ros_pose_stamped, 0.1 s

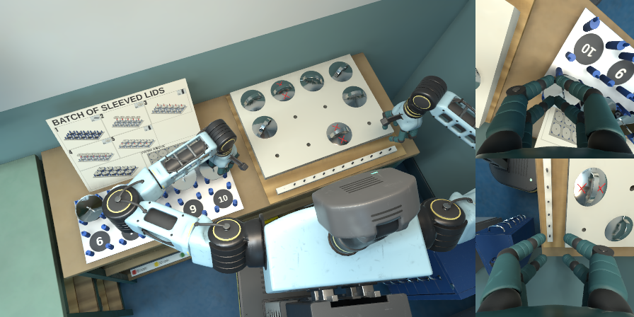R 401 -302 1007, 0 0 -100, 97 26 0, 25, tips 19 -21 131, 19 21 131, -19 20 131, -19 -21 131. L 373 230 920, 0 -1 -100, -71 71 -1, 0, tips 19 8 130, 19 -8 131, -19 -6 130, -19 5 130. Base. Camera -45 227 2057, 36 -3 -93, -10 -100 0
right_pose: {position: {x: 0.4007, y: -0.3020, z: 1.0067}, orientation: {x: 0.610, y: 0.793, z: 0.001, w: 0.001}}
right_gripper: {position: 0.0251}
right_thumb: {thumb_x: 0.0188, thumb_y: -0.0205, thumb_z: 0.1314}
right_index: {index_x: 0.0186, index_y: 0.0208, index_z: 0.1312}
right_middle: {middle_x: -0.0186, middle_y: 0.0199, middle_z: 0.1306}
right_ring: {ring_x: -0.0186, ring_y: -0.0206, ring_z: 0.1309}
left_pose: {position: {x: 0.3727, y: 0.2297, z: 0.9196}, orientation: {x: 0.382, y: -0.924, z: 0.005, w: 0.003}}
left_gripper: {position: 0.0000}
left_thumb: {thumb_x: 0.0186, thumb_y: 0.0081, thumb_z: 0.1301}
left_index: {index_x: 0.0186, index_y: -0.0078, index_z: 0.1306}
left_middle: {middle_x: -0.0186, middle_y: -0.0059, middle_z: 0.1300}
left_ring: {ring_x: -0.0186, ring_y: 0.0049, ring_z: 0.1301}
base: {forward: 0.0000, left: 0.0000, turn_left: 0.000}

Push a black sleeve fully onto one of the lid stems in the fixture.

right_pose: {position: {x: 0.4005, y: -0.3017, z: 1.0069}, orientation: {x: 0.610, y: 0.793, z: 0.000, w: 0.002}}
right_gripper: {position: 0.0253}
right_index: {index_x: 0.0186, index_y: 0.0211, index_z: 0.1312}
right_middle: {middle_x: -0.0186, middle_y: 0.0200, middle_z: 0.1307}
right_ring: {ring_x: -0.0186, ring_y: -0.0207, ring_z: 0.1317}
left_pose: {position: {x: 0.3730, y: 0.3162, z: 0.9212}, orientation: {x: 0.382, y: -0.924, z: 0.002, w: 0.000}}
left_thumb: {thumb_x: 0.0186, thumb_y: -0.0028, thumb_z: 0.1248}
left_index: {index_x: 0.0186, index_y: 0.0101, index_z: 0.1207}
left_middle: {middle_x: -0.0186, middle_y: 0.0108, middle_z: 0.1216}
left_ring: {ring_x: -0.0186, ring_y: -0.0120, ring_z: 0.1208}
base: {forward: 0.0001, left: -0.0001, turn_left: 0.000}
